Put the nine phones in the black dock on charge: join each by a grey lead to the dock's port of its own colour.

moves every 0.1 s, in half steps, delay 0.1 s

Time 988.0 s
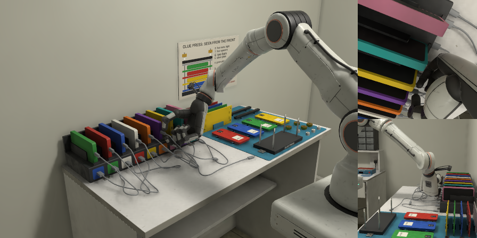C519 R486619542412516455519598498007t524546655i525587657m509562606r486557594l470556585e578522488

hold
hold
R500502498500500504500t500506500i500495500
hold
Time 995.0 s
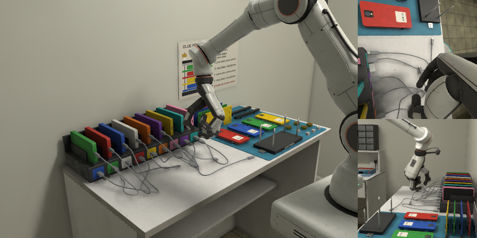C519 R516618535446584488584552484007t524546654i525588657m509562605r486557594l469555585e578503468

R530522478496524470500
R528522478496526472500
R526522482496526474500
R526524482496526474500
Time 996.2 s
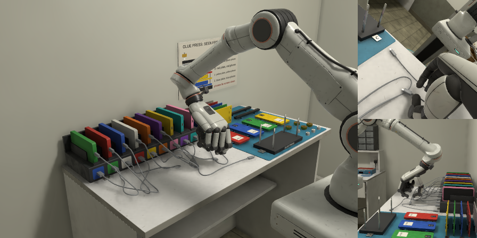C519 R531634528494600497572502431007t524546654i525588657m509562605r486557594l469555585e565521478

hold
hold
hold
R500500500
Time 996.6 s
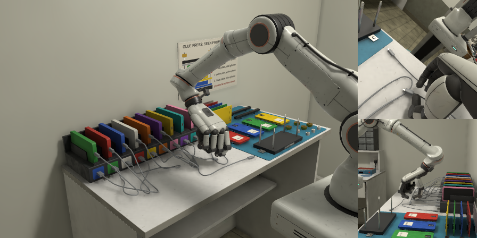C519 R531635528496600496569500428007t524546654i525588657m509562605r486557594l469555585e564523480

R502508500502502502500
R502518498502502504500
R504522498502502506500
R504520500502502504500
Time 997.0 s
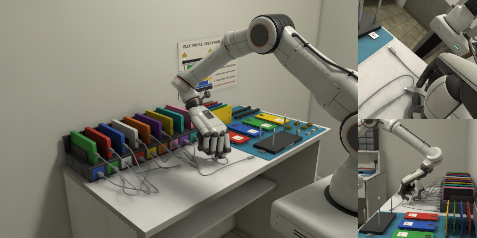C519 R531638528494600497568502427007t524546654i525588657m509562605r486557594l469555585e564523480

R504520500
R502520500
R502512498
hold
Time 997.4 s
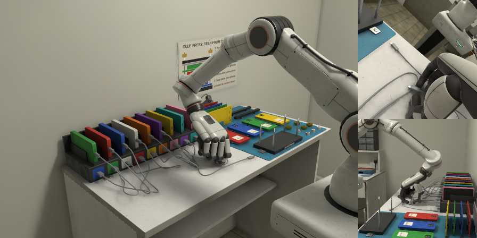C519 R531643528493600498568503426007t524546654i525588656m509562605r486557594l469555585e564524481

hold
Ri500499500
R502500500502500502500t500502500i500497500
R502498500506498506500t500504500i500495500
R504494500507496509500t500504500
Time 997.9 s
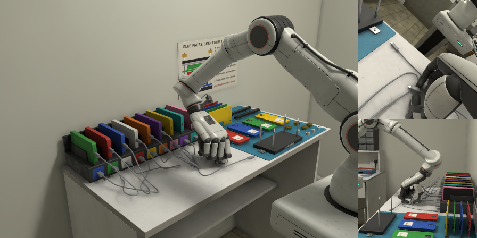C519 R531643528492600499568504427006t524547655i525587656m509562605r486557594l469555585e564524481

R504496500506496506500t500504500i500495500
R502498498i500495500
Rt500503500
Rt500500499i500499499
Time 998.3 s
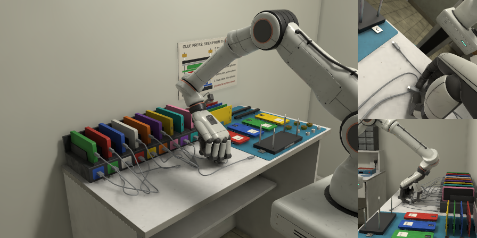C519 R531642528489599502569509428000t524551655i526582657m509562605r486557594l469555585e566520479

R502498500t501503498i501496498m500500498r500500498l501500498
Rt501506497i501493497m500499495r500500496l501501496
Rt501507497i501493497r500500496
Rm500500495r500500496l501501496
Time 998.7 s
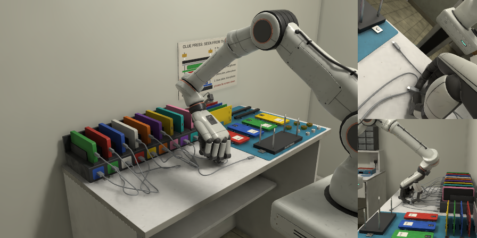C519 R531642529489599502569509428000t524551654i526580656m509561602r486557591l470556582e566520479

Rm500500495r500500496l501501497
Rr500501496l501501497
Rm500500496r500501496l500501497
R504498500m500500496r499501496l500501497
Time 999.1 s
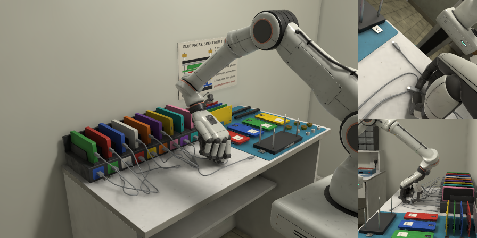C519 R531642529489599502569509428000t524552654i526580656m509561596r486558586l470557578e566520479

hold
Rm500501496r499501496l500501497
hold
hold
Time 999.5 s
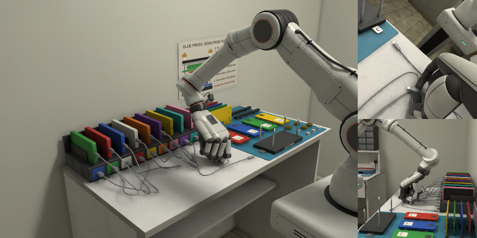C519 R531642529489599502569509428000t524552654i526580656m509562591r486559581l469559574e566520479

R502494498m500502499r500502499l500501499
R502488498
R500478498
R498474496
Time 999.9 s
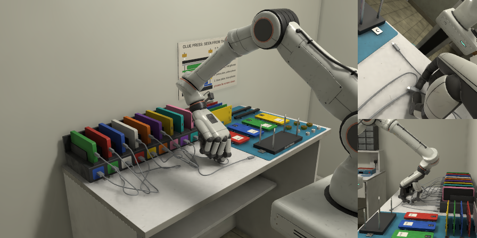C519 R531640529489599502569509428000t524552654i526580656m509564589r486560580l469560573e566520479

R498482496
hold
hold
R502492500
R502484500502498500500
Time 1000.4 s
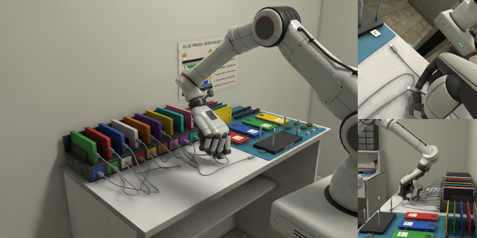C519 R531638528489599502569509428000t524552654i526580656m509564589r486560580l469560572e567518478

R502480498506492504500
R502482496511484507500
R500478498517478509500
R498476500519476512500
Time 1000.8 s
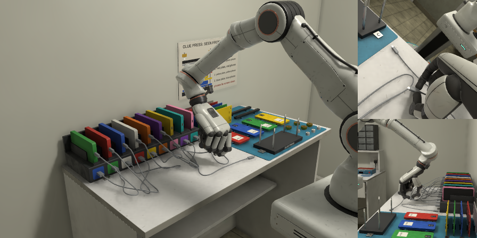C519 R531634528486599505573514433000t524552654i526580656m509564589r486560580l469560572e568514474

R496476500519474514500
R496476502517474515500
R496476502517474517500
R494478502517474517500
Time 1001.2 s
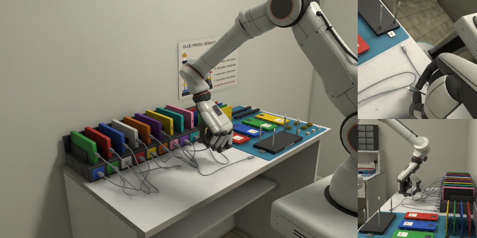C519 R529630529474595515582530451000t524552654i526580656m509564589r486560580l469560572e573504465

R492478501515476519500
R490478503512476521500
R492478505512476523500
R492480505510476523500
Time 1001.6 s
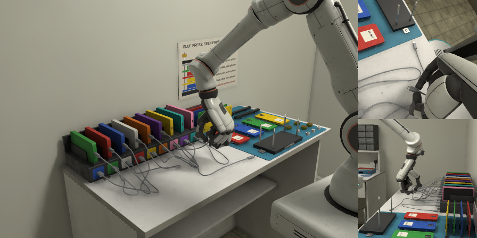C519 R526625530457588519584547472000t524552654i526580656m509564589r486560580l469560572e580496457

R490482505510476525500
R487484507508476525500
R485482507506476525500
R485482507506476525500
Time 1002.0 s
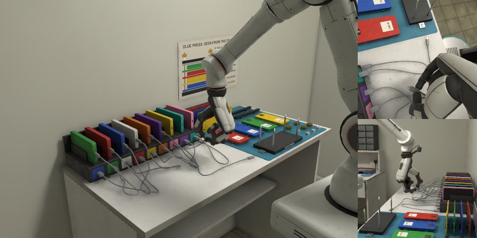C519 R522621531439578515577563491000t524552654i526580656m509564589r486560580l469560572e587492453

R483482507506474527500
R483484509504474526500
R485486511500476526500
R485488509498476526500
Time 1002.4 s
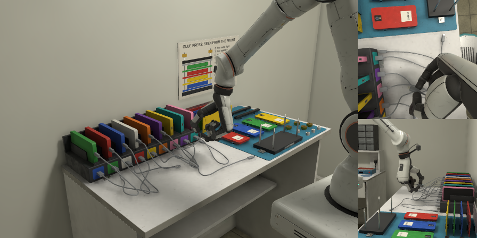C519 R517617533424564505564576507000t524552654i526580656m509564589r486560580l469560572e591490452

R485490509496476528500
R485492509494478528500
R485494509492478529500
R487496507492478529500
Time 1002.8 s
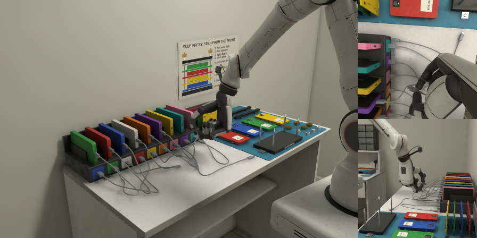C519 R513614534413549489547587515000t524552654i526580656m509564589r486560580l469560572e592492458

R491498507490480529500
R494500506490482529500
R496500506492486527500
R500500502494490522500
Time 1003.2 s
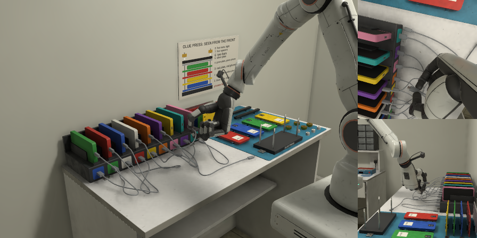C519 R510613535408529473526596514000t524552654i526580656m509564589r486560580l469560572e592498468

R502498500
R500498500500500504500
hold
hold
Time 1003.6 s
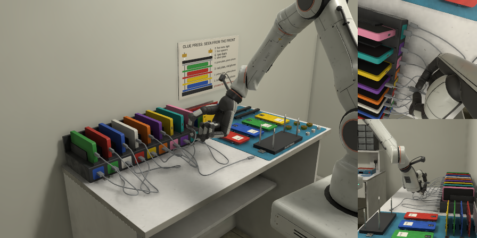C519 R509613535407519468516598513000t524552654i526580656m509564589r486560580l469560572e593501473

R502498498
hold
hold
R500498496
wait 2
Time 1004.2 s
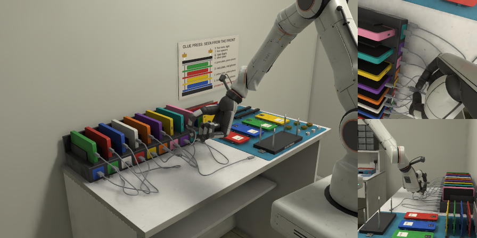C519 R509613535407519469516598513000t524552654i526580656m509564589r486560580l469560572e593501472

hold
R491500513496496502500
R478504526494494502500t501507497i501493497r500501499
R471512536490492503500
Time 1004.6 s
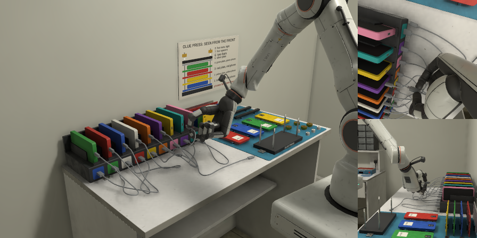C519 R508612536407518468515598512000t524552654i526580656m509564589r486560580l469560572e592502474

R469518536490492505500
R473522534490494503500
R478522526492494503500
R484518519
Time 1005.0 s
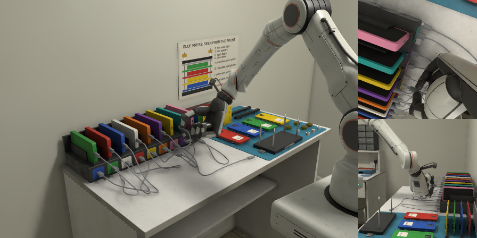C519 R502616543409514461513599505000t524552654i526580656m509564589r486561579l469560572e587513484

R491512513
R496502506
R500500500500502500500
hold
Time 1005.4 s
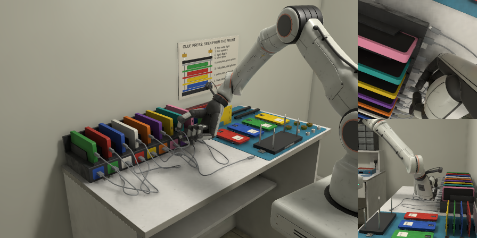C519 R499619546410512459512599503000t524552654i526580656m509564589r486561579l469560572e586518488

hold
hold
hold
R496498504498498500500t502509496i502491495
R491498507496498500500t502510496
